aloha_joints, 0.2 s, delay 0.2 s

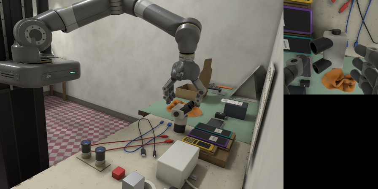R joints -61 61 -66 92 -84 -84 7, 629 252 915, 2 21 -98, -99 11 0, 94, tips 0 -60 176, 30 57 178, 0 57 178, -30 57 178. Torso joints 753. Camera 751 -535 1146, -36 89 -28, 92 39 7
[-1.058, 1.059, -1.148, 1.610, -1.466, -1.473, 0.128, 0.62, 0.000, -0.060, 0.176, 0.030, 0.057, 0.178, 0.000, 0.057, 0.178, -0.030, 0.057, 0.178, 0.753]

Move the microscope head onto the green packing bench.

[-1.063, 1.111, -1.104, 1.637, -1.428, -1.402, 0.068, 0.58, 0.000, -0.059, 0.176, 0.030, 0.055, 0.178, 0.000, 0.055, 0.178, -0.030, 0.055, 0.178, 0.753]
